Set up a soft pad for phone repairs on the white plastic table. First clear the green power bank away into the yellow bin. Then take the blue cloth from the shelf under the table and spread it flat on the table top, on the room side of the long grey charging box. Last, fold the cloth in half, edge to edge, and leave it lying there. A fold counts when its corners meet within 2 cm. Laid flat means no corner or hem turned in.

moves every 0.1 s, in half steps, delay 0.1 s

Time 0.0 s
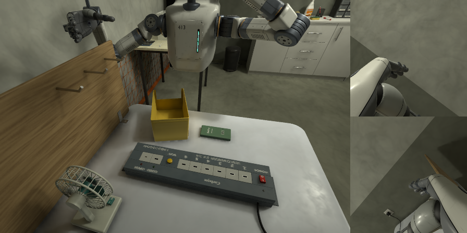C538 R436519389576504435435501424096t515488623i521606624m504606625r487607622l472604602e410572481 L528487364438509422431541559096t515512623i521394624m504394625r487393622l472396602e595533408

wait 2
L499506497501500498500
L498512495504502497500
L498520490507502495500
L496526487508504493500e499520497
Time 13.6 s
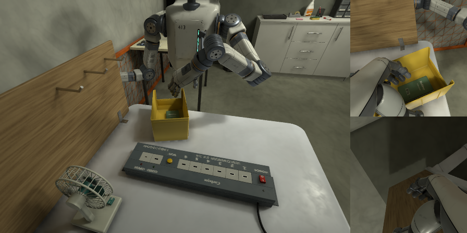C538 R386585414510431428459563434068t515506625i521589625m504590625r488591622l472593608e453605498 L509584405508591541599489505064t515492625i521414625m504412625r487412622l473411609e583572410

R485556539503508463500t499500500m500497500r500497500l500497501e510494547 L578512479496490507500t500499500i500502500m500504500r500504500l500503500
R483550538501508462500t500504500i500497500m500499500e513496536 L579516477498490508500t500495500i500504500m500501500
R483546538501510462500t500501500m500497500r500497500l500498500 L577522476498490508500t500498500i500502500m500504500r500504500l500503500
R484542537501510462500t500505500i500497500m500499500 L573528479497490505500t500496500i500504500m500501500l500502500
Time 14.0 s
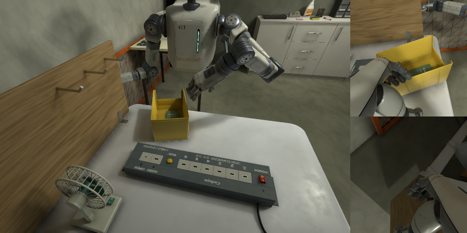C538 R382596421489433427471573437064t515508625i521587625m504587625r488588622l472589609e455604505 L524587401500592539599494512058t515489625i521417625m504415625r487415622l473414609e595572417

R483538534501510462500t500501500m500497500r500497500l500498500 L573532481497490505500t501489499i500507500m500504500r500504500l500504500
R484538532501508462500t500505500i500497500m500499500 L573536481498490508500t500498500i500502500m500501500
R486536531501508462500t500500499m500496500r500497500l500497500 L572536482498490508500t500491499i500505500m500505500r500504500l500504500
R489536530499510462500t500504500i500497500m500499500 L573536492496488507500t499502500i500500501r500503500
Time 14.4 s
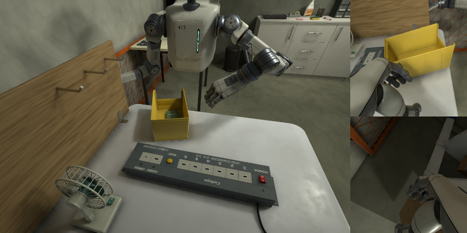C538 R378605429466440428488579439058t515511625i521584625m504585625r488585622l472587609e457603511 L539593396492592537598501520045t516481624i521423625m504418625r487420622l473418609e607571429

R492534525498510463500t499500500m500496500r500497500l500497500 L572534503496490507500t500496500i500502500m500501500r500504500l500503500
R495532522500508464500t500504500i500498500m500499500l500499500 L569532515497492505500t500491498i500506499m500502499e545458557
R499532520499506466500t500501500m500499500l500498500 L561528522499494506500t500499500i500502499m500501500
R502534519498508468500t500502500i500498500m500499500r500498500 L555526532498500504500t500504500i500499500m500503500e524486555
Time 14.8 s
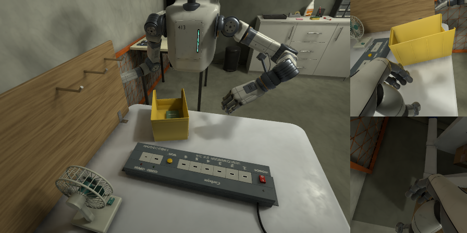C538 R375613435445452431506579440053t515514624i521581625m504582625r488582622l472584609e458600517 L554601396484593534596507528039t515477624i521426625m504421625r487424622l473421609e618564441

R503538520500508464500i500499500r500499500 L558528541498504504500t500507501e510520561
R507540521499510462500t500502500i500499500r500498500l500498500 L559528552498506504500e502532566
R512542522498510463500t501507500i500496500m500498500r500497500l500497500 L556524558500506504500
R513544522498510463500t500502500i500498500m500499500 L554522561501506503500
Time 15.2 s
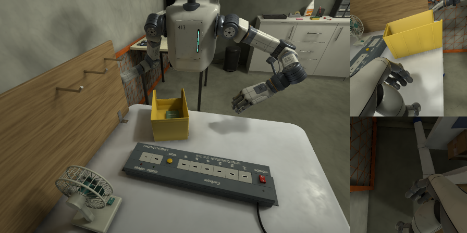C538 R376622440430468436523575438050t515516624i521579625m504581625r488580622l472582609e457597523 L567606404480593532596511526041t515481624i521425625m504424625r487424622l473422609e621566454

R515546523499510462500t500509499i500495500m500496500r500497500l500498500 L551520564499506502500
R521550524501512462500t500501500i500499500m500499500 L547520566499506502500
R525552526501512462500t500505499i500497499m500498499l500499500 L547520566501506503500
R528552528500512464500t500495500i500501500m500497500 L545520566501506503500
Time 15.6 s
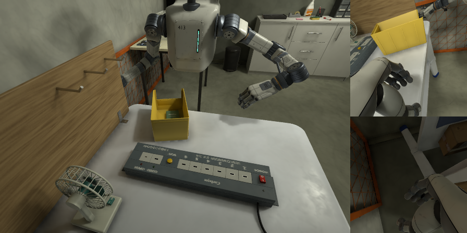C538 R380635447418492444538565434039t515523624i521575625m504578625r488577622l472579609e456592530 L579611419479593531596515522042t515481624i521425625m504424625r487424622l473422609e618572473

R530552529500512464500i500501500 L545520566501504503500e487500556
R536554531501514462500 L544524567501506503500
R539556533503514463500 L539530565500506504500
R543556535502514465500 L530542560498502504500
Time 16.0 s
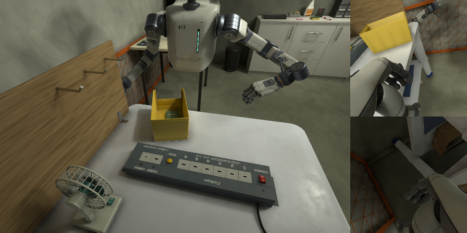C538 R386645453414512451547555431042t515519624i521576625m504575625r488576622l472578609e456589533 L588615432477592531597517519042t515481624i521425625m504424625r487424622l473422609e616572482

R545556539502516465500 L520554553497494501500
R549556540503516463500 L505566543498488499500
R552554540503516463500 L491574531496482498500
R554552539504516466500 L481574520496480498500
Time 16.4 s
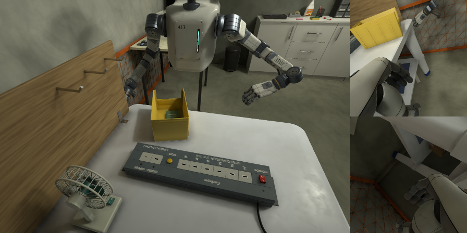C538 R397660463416539464552542425042t515518624i521576625m504575625r488576622l472578609e458585537 L592628444474593528595519524042t515481624i521425625m504424625r487424622l473422609e608576494

R560552541504518466500 L476574512496480498500
R563550539504518466500 L473574509496482498500
R567550541505518464500 L471576508495482497500
R569546537504518466500 L471572508495480497500
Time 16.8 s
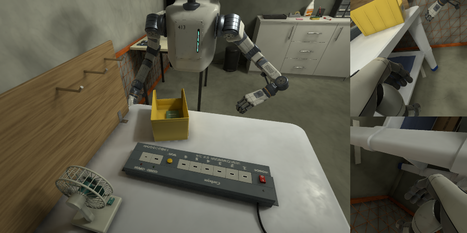C538 R410671472423558475550532420042t515518624i521576625m504575625r488576622l472578609e459584539 L587643446472593522591519536042t515481624i521425625m504424625r487424622l473422609e602581497

R574544535504518466500 L469574504496480498500
R577540530502518465500 L463572497496480500500
R577538525502518465500 L461564489496480500500
R581536521503518463500 L455560482497478501500
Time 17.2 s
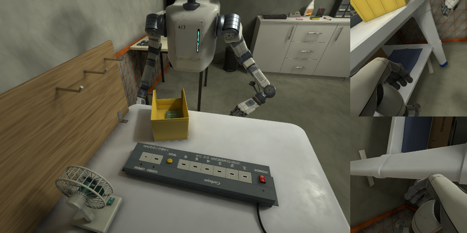C538 R426681480437576486546522414042t515518624i521576625m504575625r488576622l472578609e462582540 L580659446470594515585520548042t515481624i521425625m504424625r487424622l473422609e593587499

R584532516502518465500 L455554475498476504500
R583526504501518467500 L452546467497476505500e473524486
R586522490499520466500 L450542461497478505500e481520484
R582514472497520465500 L450538457499478506500e485518481
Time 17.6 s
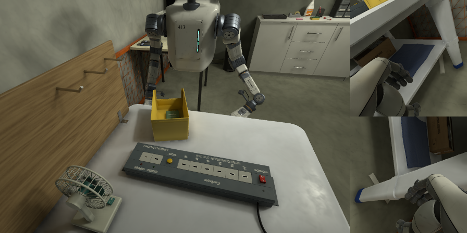C538 R445688484457590495537513408042t515518624i521576625m504575625r488576622l472578609e464583540 L570671441465593508575523562042t515481624i521425625m504424625r487424622l473422609e585593497

R578506457495520466500 L450534457499478506500e488516480
R570494441494522468500 L448534456498478504500e490514479
R565484430493524470500 L448534456498478504500e488516476
R546484445494516477500 L463524468500484504500e490514479
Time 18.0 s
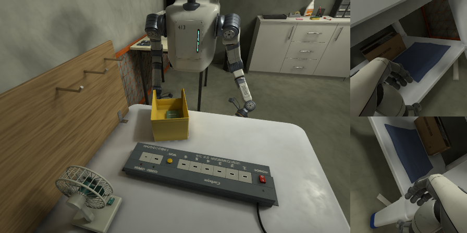C538 R463690475480598497523502403042t515518624i521576625m504575625r488576622l472578609e464587537 L558679431461592501563526573042t515481624i521425625m504424625r487424622l473422609e583597492

R522492475 L483510485e496506491
R502498496499502497500
L502500501498500499500
R500500500
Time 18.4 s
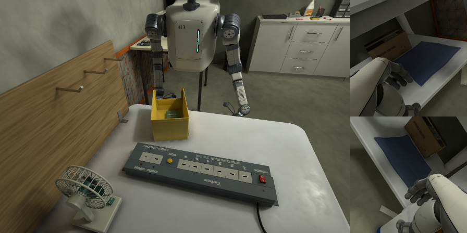C538 R469688468490599496516498401042t515518624i521576625m504575625r488576622l472578609e464588535 L553682426459591499557527577042t515481624i521425625m504424625r487424622l473422609e581599489

hold
R500504500 L500504500
R500516500e500514500 L500514500e500514500
R500530500e500530500 L498528499e502530501
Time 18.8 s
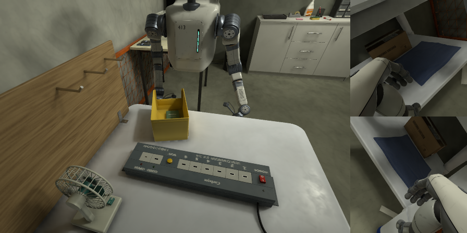C538 R469688468490599496516498401042t515518624i521576625m504575625r488576622l472578609e465590535 L553682427459591498557527577042t515481624i521425625m504424625r487424622l473422609e581600489

R500542500e502540501 L500540500e502540501
R500550500e502546496 L500550500e498546495
R500554500e503548495 L500554500e496548491
R500544500e501544498 L500546500e497544496
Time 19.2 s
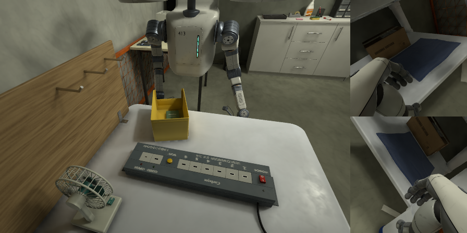C538 R469697468489599496516498401042t515518624i521576625m504575625r488576622l472578609e465597535 L553691427459591498557527577042t515481624i521425625m504424625r487424622l473422609e581607489

R500540500e500540500 L500540500e500540500
R500540500e500540500 L500540500e502540501
R500540500e500540500 L500540500e502540501
R500538500e499540502 L500538500e501540503
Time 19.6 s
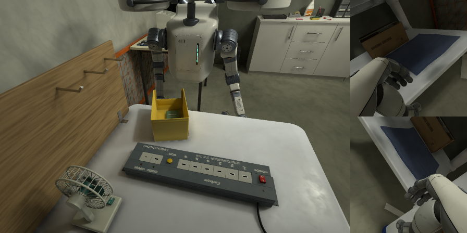C538 R469708468490599496516498401042t515518624i521576625m504575625r488576622l472578609e465609534 L553702427459591498557527577042t515481624i521425625m504424625r487424622l473422609e581619488

R500538500e499540502 L500538500e501540503
R500542500e500542500 L500542500e500542500
R500540500e500540500 L500540500e500542500
R500534500e498538504 L500534500e503538504
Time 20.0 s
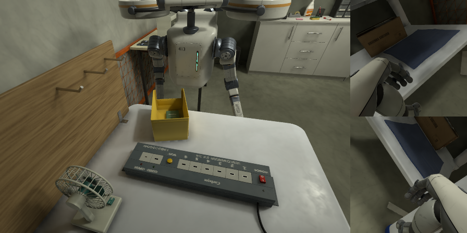C538 R469717468490599496516498401042t515518624i521576625m504575625r488576622l472578609e465617534 L553710427459591498557527577042t515481624i521425625m504424625r487424622l473422609e581628489

R500522500e496528507 L500522500e504530509
hold
hold
hold
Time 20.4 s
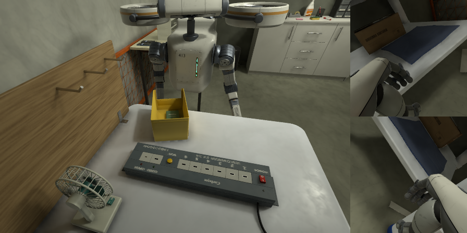C538 R469720468490599496516498401042t515518624i521576625m504575625r488576622l472578609e465621535 L553714427459591498557527577042t515481624i521425625m504424625r487424622l473422609e581631490

hold
R501500498 L494500495
R506492483498502495500 L464500469501500494500
R512484468496506487500 L433500442504500488500
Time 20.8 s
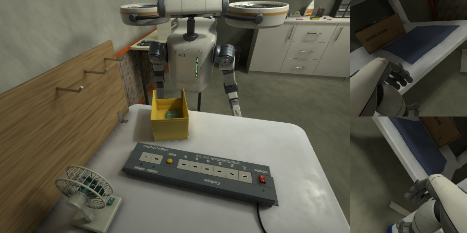C538 R469720468490599496515498401042t515518624i521576625m504575625r488576622l472578609e464621535 L552714426460591498557527577042t515481624i521425625m504424625r487424622l473422609e580632489

R513480462495508484500 L417498429504500484500
R514480460495508484500 L416496426504500484500e494518450
R514480460495508484500 L418496427503500486500e490520441
R514480460495508484500 L419496425503500486500e475522434
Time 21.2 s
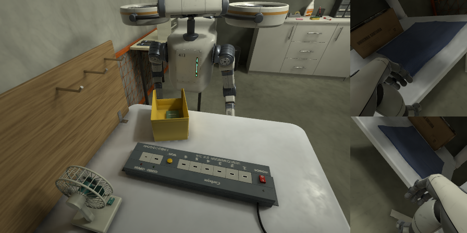C538 R472716460499600493510493401042t515518624i521576625m504575625r488576622l472578609e461622533 L537714413469595501560519578042t515481624i521425625m504424625r487424622l473422609e579635482

R513480462495508484500 L423504432503500486500e466518429
R513482462495508484500 L432512439502500487500e469512424
R514482460495508484500 L453528451e476506427
R513482462494506486500 L475538465e482502439
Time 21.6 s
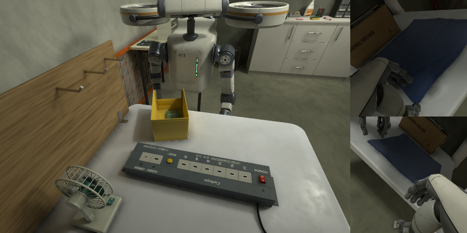C538 R476712451511599489503489401042t515518624i521576625m504575625r488576622l472578609e458624530 L521715398479598503562511578042t515481624i521425625m504424625r487424622l473422609e573639466

R509488478496504491500 L493528483e489500468
Le496500491
hold
hold
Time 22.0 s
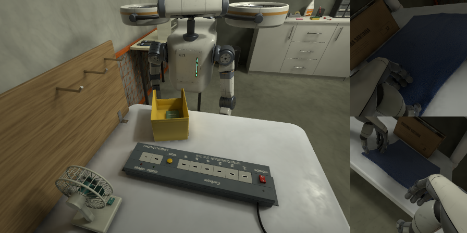C538 R478710446517598486498486401042t515518624i521576625m504575625r488576622l472578609e457626528 L518720393479598503562511578042t515481624i521425625m504424625r487424622l473422609e570639458

hold
L500502500
L500506500
L500508500
